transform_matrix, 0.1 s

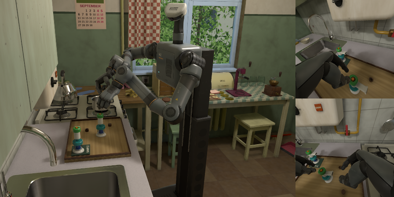R 482 -112 231, 6 62 -78, 91 -35 -20, 7, tips 17 30 123, 25 62 125, 6 44 74, -13 40 67. L 531 34 199, 18 -36 -91, -76 -64 10, 3, tips 17 -32 124, 25 -60 125, 6 -44 74, -13 -41 66. Camera 864 1374 726, -39 -86 -33, -91 41 2
right matrix: 0.403 0.913 0.065 0.482 0.700 -0.353 0.621 -0.112 0.589 -0.205 -0.781 0.231; gripper: 0.007; thumb: 0.017 0.030 0.123; index: 0.025 0.062 0.125; middle: 0.006 0.044 0.074; ring: -0.013 0.040 0.067
left matrix: 0.625 -0.759 0.184 0.531 -0.675 -0.644 -0.360 0.034 0.392 0.101 -0.915 0.199; gripper: 0.003; thumb: 0.017 -0.032 0.124; index: 0.025 -0.060 0.125; middle: 0.006 -0.044 0.074; ring: -0.013 -0.041 0.066

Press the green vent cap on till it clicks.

right matrix: 0.402 0.913 0.064 0.482 0.700 -0.352 0.621 -0.112 0.590 -0.205 -0.781 0.231; ring: -0.013 0.040 0.066
left matrix: 0.668 -0.730 0.144 0.535 -0.680 -0.677 -0.280 0.024 0.302 0.089 -0.949 0.190; gripper: 0.000; thumb: 0.017 -0.033 0.124; index: 0.025 -0.061 0.125; middle: 0.006 -0.044 0.075; ring: -0.013 -0.041 0.067
